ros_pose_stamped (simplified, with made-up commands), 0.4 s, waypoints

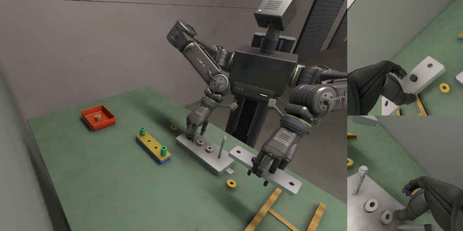R 542 -108 936, -1 -2 -100, 95 -31 0, 45, tips 13 10 105, 20 67 105, 5 68 105, -8 34 55, -18 33 50. L 645 120 1010, 0 0 -100, -95 30 0, 43, tips 14 -11 105, 19 -67 105, 5 -67 105, -8 -36 47, -18 -35 42. Camera 1062 68 1368, -74 -40 -54, -51 86 7
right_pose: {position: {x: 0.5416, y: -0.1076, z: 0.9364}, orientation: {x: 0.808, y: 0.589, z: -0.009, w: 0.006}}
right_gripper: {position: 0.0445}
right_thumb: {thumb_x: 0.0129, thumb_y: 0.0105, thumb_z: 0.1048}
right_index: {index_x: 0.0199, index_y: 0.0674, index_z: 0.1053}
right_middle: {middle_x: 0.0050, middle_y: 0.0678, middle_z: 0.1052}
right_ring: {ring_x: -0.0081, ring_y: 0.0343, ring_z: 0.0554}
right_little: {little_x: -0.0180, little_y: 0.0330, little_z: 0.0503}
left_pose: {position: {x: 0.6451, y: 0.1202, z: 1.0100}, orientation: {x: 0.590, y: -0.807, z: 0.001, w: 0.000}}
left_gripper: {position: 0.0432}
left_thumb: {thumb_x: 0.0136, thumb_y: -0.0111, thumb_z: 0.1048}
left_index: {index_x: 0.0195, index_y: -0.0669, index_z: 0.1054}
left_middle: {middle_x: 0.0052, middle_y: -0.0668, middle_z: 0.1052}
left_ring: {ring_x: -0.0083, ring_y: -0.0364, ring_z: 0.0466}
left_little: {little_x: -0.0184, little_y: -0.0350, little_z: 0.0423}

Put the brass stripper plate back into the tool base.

right_pose: {position: {x: 0.5847, y: -0.1457, z: 0.9479}, orientation: {x: 0.809, y: 0.587, z: -0.007, w: 0.005}}
right_gripper: {position: 0.0763}
right_thumb: {thumb_x: 0.0128, thumb_y: -0.0054, thumb_z: 0.1049}
right_index: {index_x: 0.0199, index_y: 0.0834, index_z: 0.1053}
right_middle: {middle_x: 0.0050, middle_y: 0.0837, middle_z: 0.1052}
right_little: {little_x: -0.0179, little_y: 0.0331, little_z: 0.0503}
left_pose: {position: {x: 0.6448, y: 0.1201, z: 1.0129}, orientation: {x: 0.591, y: -0.807, z: 0.001, w: 0.000}}
left_gripper: {position: 0.0282}
left_thumb: {thumb_x: 0.0170, thumb_y: -0.0463, thumb_z: 0.0937}
left_index: {index_x: 0.0179, index_y: -0.0478, index_z: 0.1015}
left_middle: {middle_x: 0.0048, middle_y: -0.0500, middle_z: 0.0996}
left_ring: {ring_x: -0.0084, ring_y: -0.0361, ring_z: 0.0468}
left_little: {little_x: -0.0180, little_y: -0.0346, little_z: 0.0427}
